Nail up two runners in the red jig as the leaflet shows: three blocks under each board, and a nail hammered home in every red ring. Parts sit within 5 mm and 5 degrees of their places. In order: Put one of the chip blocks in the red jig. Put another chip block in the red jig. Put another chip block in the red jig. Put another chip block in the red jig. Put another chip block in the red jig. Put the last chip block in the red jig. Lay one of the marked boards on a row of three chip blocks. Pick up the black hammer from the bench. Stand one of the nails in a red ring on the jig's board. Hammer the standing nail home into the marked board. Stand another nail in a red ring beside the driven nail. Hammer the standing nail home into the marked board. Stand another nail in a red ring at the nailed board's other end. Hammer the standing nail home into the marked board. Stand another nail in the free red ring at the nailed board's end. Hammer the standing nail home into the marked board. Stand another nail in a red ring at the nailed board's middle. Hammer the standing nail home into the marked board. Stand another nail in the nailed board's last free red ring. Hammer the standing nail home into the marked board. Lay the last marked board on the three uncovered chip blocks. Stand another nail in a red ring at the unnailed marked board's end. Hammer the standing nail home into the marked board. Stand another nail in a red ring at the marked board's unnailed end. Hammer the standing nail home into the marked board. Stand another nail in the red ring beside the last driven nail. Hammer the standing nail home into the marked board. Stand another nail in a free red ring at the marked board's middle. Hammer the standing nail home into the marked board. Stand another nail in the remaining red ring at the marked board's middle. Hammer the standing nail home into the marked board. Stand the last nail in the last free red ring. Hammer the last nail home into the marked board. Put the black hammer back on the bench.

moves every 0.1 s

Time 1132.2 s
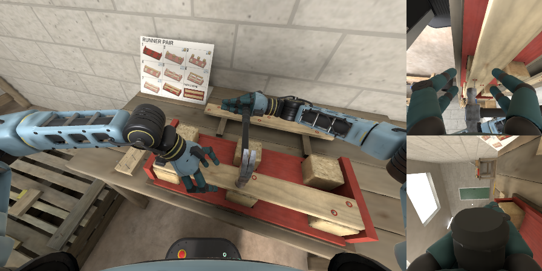C551 R522582361402500519499600494000t519524626i519535641m481517641r481490640e607560285 L504595294557582494511500599059t519538631i519462631m481462631r481538631e397552287 E500550

Ri500443485m500497500e504489498
Ri500441484e499496502
Ri500440483m500494499e498499503
R499498498496500500500i500441483m500492499e499498501
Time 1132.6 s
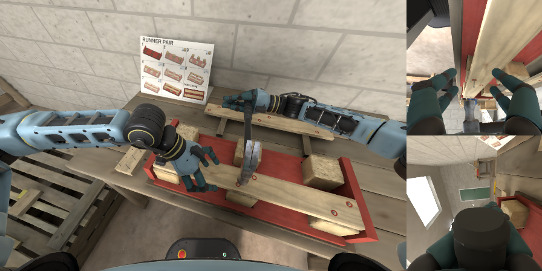C551 R522580361402501519499600491000t519524627i519533641m481518641r481490640e609558284 L504595294557582494511500599059t519538631i519462631m481462631r481538631e397552286 E500550

Ri500441482m500490498e499498502
Ri500440481m500489498e498497503
Rm500488498
R500474498491500503500m500489498e502489500
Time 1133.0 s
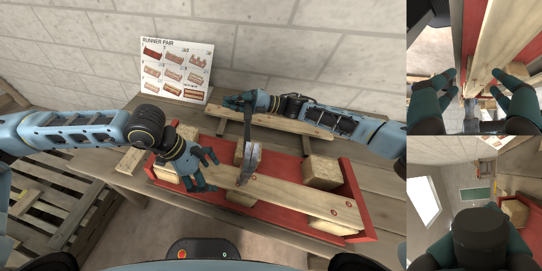C551 R522580361402500519499600492000t519523627i519533641m481515640r481490640e609558284 L504596294557582494511500599059t519538631i519462631m481462631r481538631e397552287 E500550

R501432496483499509500e507475495
R499454499494499508500m500487497e502488499
R493544508520501499500m500487497e480531516
R490606512535503493500m500489497e467557522
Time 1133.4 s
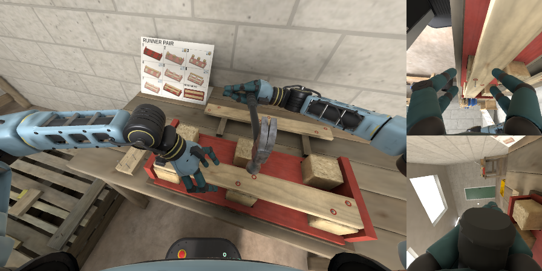C551 R522577363402494518494600500000t519523627i519532641m481505638r481490640e609556285 L504595295557582494511499599059t519538631i519462631m481462631r481538631e397552288 E500550

R492592510528503494500e471550517
R499503500499501500500m500496499e499500502
R507404487467499505500m500503501e528449484
R507408486471499505500i500440481m500506502e526452485
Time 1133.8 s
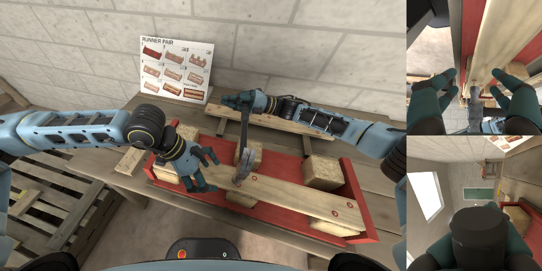C551 R522574362402493519492600496000t519522628i519531641m481513640r481489640e606561285 L504595294557582494511500599059t519538631i519462631m481462631r481538631e397552286 E500550

R499509498505501498500i500441481m500503501e495507504
R492590508527502493500i500456490m500497500e471546518
R493589511526502494500i500454489e471547517
R499504501500501500500i500450488e499503501
